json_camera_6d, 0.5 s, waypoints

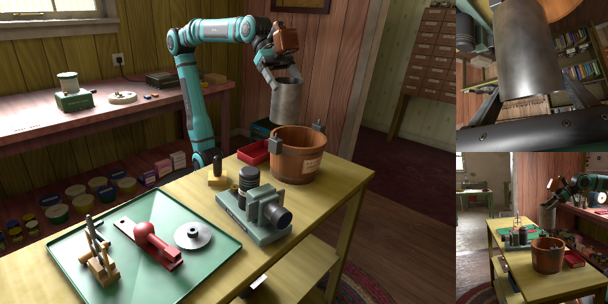R 179 -204 861, 40 86 -32, 86 -23 46, 90. Camera 556, 1 -88 -47
{"arm": {"position": [0.179, -0.204, 0.861], "rotation": [-0.319, 0.457, 0.830, 0.861, -0.226, 0.455], "gripper": 0.090}}

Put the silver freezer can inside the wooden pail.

{"arm": {"position": [0.240, -0.111, 0.941], "rotation": [-0.399, 0.487, 0.777, 0.763, -0.294, 0.576], "gripper": 0.080}}
